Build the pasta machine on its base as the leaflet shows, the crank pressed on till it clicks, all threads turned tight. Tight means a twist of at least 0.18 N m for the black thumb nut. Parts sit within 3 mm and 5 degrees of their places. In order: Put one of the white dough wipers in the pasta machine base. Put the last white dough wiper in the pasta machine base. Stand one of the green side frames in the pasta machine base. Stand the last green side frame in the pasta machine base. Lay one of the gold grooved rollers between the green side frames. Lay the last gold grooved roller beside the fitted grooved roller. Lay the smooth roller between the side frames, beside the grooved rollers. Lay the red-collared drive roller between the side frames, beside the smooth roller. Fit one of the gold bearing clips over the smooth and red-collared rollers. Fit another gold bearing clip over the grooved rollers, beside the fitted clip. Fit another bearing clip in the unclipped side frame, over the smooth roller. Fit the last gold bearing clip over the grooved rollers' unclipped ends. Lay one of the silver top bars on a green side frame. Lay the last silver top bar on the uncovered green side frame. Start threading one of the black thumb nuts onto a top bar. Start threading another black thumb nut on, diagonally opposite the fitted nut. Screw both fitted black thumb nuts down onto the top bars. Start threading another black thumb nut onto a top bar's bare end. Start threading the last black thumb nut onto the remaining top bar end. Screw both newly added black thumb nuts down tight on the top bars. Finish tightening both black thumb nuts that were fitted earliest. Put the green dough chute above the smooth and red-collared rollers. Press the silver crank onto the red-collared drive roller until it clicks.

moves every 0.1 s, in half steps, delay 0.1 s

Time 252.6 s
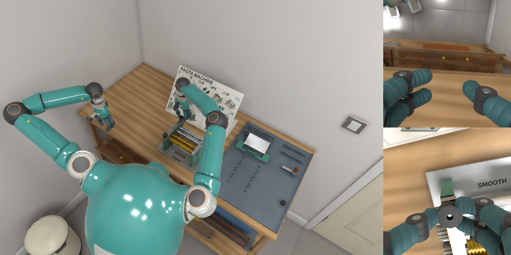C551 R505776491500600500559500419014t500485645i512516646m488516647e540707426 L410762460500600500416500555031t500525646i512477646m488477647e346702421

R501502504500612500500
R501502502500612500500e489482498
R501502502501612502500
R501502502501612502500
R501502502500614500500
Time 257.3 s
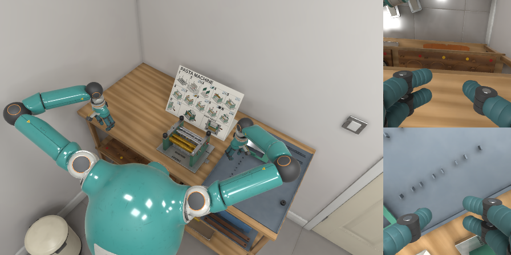C551 R576780432500600501413500450031t500476645i512524646m488524647e596696366 L410762460500600500416500555031t500525646i512477646m488477647e346702421

R585528431499458498500
R584526432499458498500
R584526432500458500500
R584526432500458500500
R585528431499458498500
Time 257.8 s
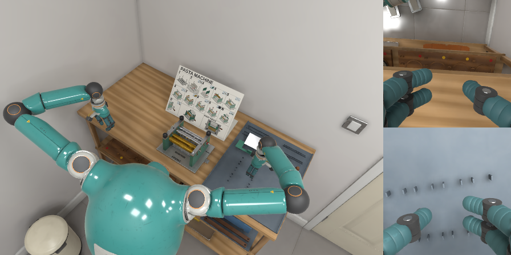C551 R599787413500600501438500421031t500476645i512524646m488524647e601706343 L410762460500600500416500555031t500525646i512477646m488477647e346702421

R585528431499458498500
R584526432499458498500
R585526431499458498500
R585528431500458500500
R577526437500460500500
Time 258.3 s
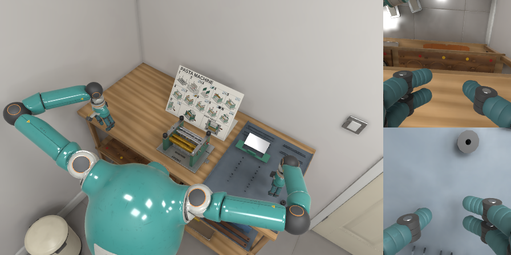C551 R624795392499600500476500403031t500476645i512524646m488524647e600712326 L410762460500600500416500555031t500525646i512477646m488477647e346702421

R566522445500466497500
R547514462500476497500
R522506483499488498500
hold
hold
